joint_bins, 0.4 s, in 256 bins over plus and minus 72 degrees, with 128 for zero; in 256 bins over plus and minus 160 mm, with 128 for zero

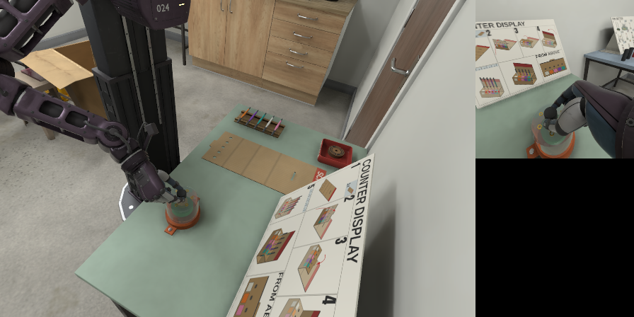R joints -14 60 -31 111 -21 -28 137, 403 -251 91, 42 57 -71, 80 -59 0, 10, tips 12 23 104, 13 54 105, 5 38 52, -9 35 47, -18 36 42. Torso joints 757. Base. Camera 709 -489 598, -39 60 -70, 78 62 10

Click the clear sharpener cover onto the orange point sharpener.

130 124 126 122 123 131 131 0 131 146 116 133 110 114 128 128 129 128 129 129 128 127 129 128 128 128 128
